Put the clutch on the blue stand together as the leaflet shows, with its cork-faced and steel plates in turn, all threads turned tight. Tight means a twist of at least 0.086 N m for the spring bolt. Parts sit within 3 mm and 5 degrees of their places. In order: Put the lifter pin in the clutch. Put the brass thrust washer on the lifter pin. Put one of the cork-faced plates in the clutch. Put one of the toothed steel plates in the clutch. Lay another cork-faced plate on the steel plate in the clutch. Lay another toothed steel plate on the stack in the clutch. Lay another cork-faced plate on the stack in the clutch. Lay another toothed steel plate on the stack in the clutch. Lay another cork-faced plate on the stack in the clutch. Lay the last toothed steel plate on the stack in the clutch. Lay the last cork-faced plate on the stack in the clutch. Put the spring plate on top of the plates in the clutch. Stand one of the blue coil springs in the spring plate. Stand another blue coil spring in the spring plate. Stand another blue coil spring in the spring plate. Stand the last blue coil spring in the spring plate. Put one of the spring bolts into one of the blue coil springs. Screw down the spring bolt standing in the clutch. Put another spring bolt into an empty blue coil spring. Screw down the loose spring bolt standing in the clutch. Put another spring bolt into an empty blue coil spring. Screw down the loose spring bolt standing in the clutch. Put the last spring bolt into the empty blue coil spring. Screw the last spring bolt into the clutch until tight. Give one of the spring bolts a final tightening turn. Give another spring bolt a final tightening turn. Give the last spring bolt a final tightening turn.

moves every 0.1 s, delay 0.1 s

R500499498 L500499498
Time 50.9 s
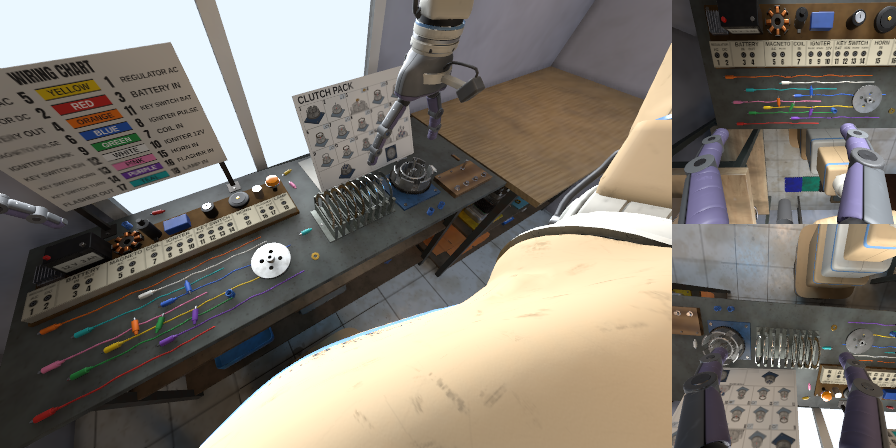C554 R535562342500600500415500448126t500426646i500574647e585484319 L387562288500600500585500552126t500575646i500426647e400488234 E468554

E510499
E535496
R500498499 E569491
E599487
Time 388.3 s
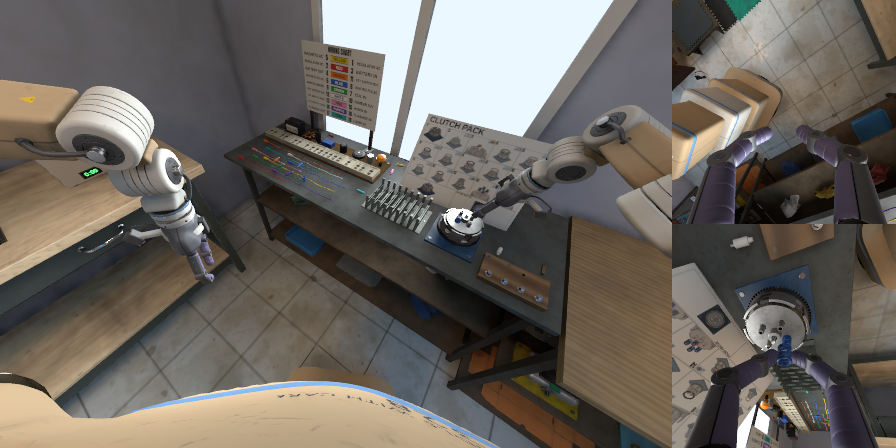C549 R609614364488593534416509446012t500486646i500515646e601539290 L433606311498599489462510592027t500522646i500478647e391516297 E508549

R509491509505509499500e508503496
R507494506505508499500e510506496
R505495504504508500500
R502496503504508501500
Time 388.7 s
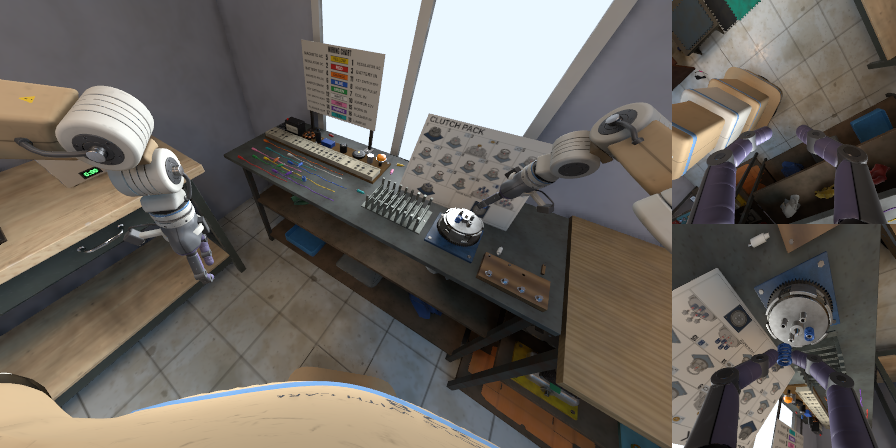C549 R613611369495591542410514458012t500486646i500515646e606541287 L433606311498599489462510592027t500522646i500478647e391516297 E508549

R500498501504508502500
R499500499503507502500
R498502496502506503500
R495503495502506504500
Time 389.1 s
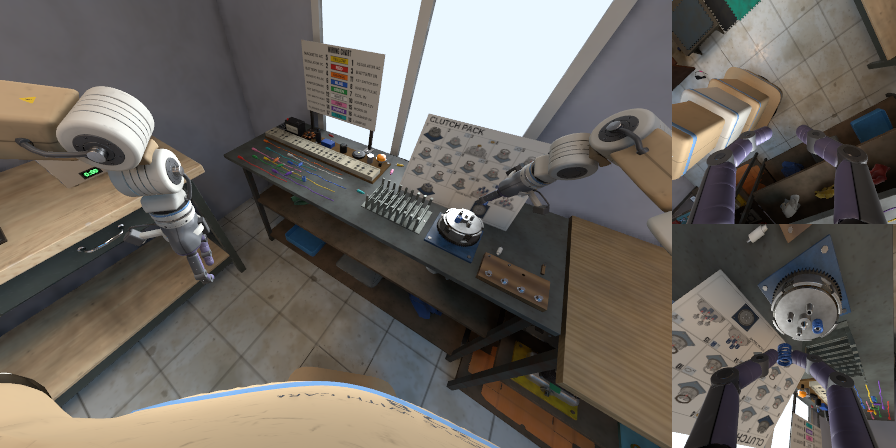C549 R613611371497589546406513469012t500486646i500515646e610546284 L433606311498599489462510592027t500522646i500478647e391516297 E508549

R494505493502506505500
R492507490501506505500
R491509488499506506500
R490511486499506507500
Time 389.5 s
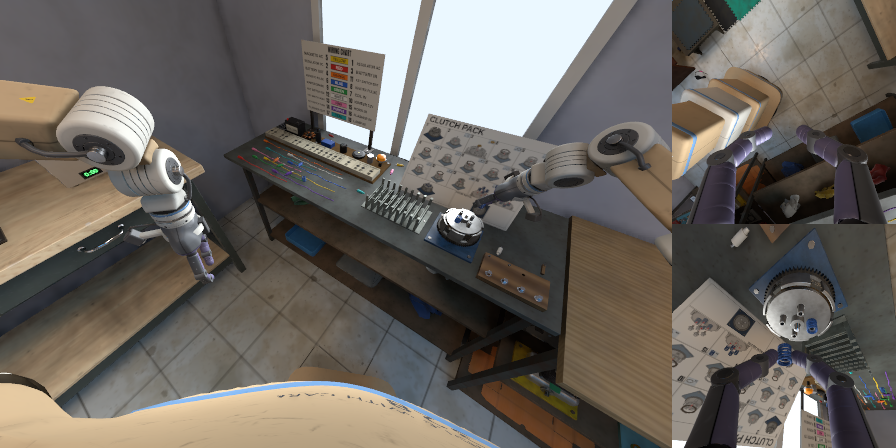C549 R611614368496588548403507478012t500486646i500515646e615551280 L433606312498599489462510592027t500522646i500478647e391516297 E508549

R490511485499505506500
R493506489499503504500
hold
R499499498
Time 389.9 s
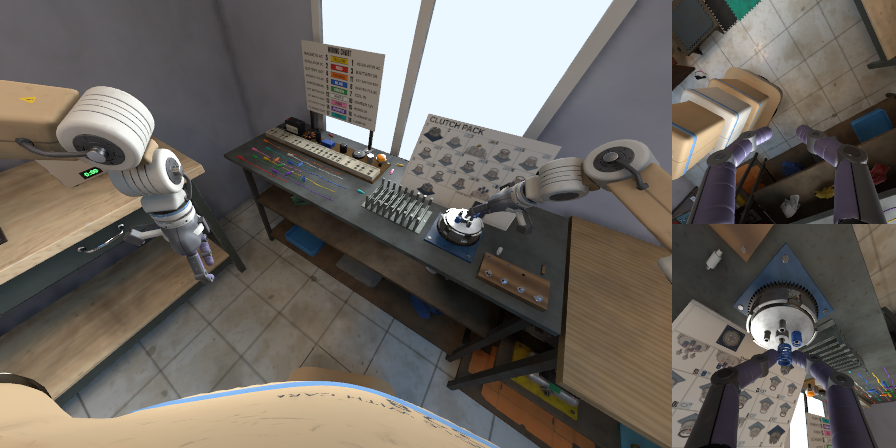C549 R607618364492588547401500484012t500486646i500515646e617555277 L433606312498599489462510592027t500522646i500478647e391516297 E508549

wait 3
R499498498
R498498498
hold
hold
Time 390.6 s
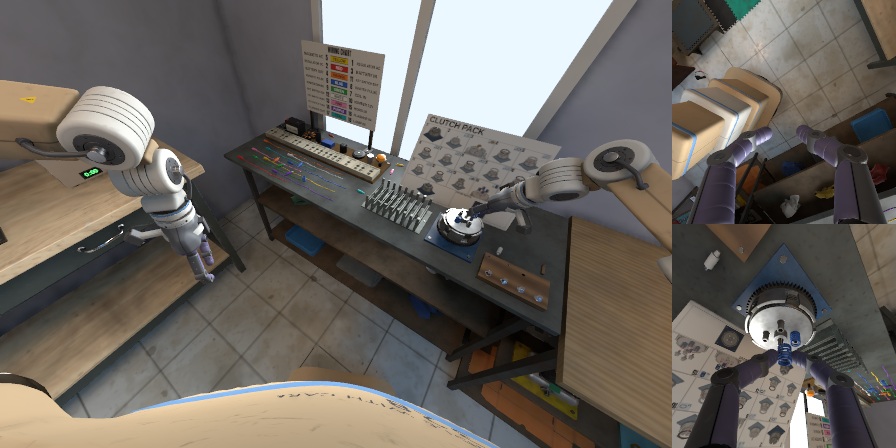C549 R607618364492588547401500484012t500486646i500515646e617555277 L433606312498599489462510592027t500522646i500478647e391516297 E508549

hold
R501504499
R502510500
R502512501
